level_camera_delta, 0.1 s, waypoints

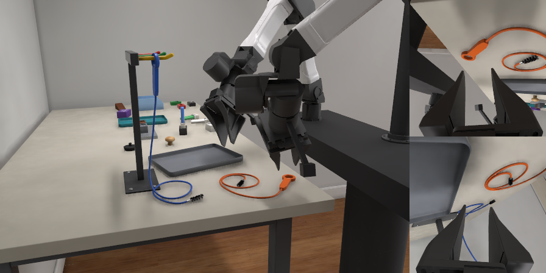R 57 261 905, -27 67 -69, 66 -39 -64, 32. L 170 259 714, 8 76 64, -97 21 -13, 36. Camera 331, -1 26 96, 100 3 0

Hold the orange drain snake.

R499502494504496504500 L498501505499507503500
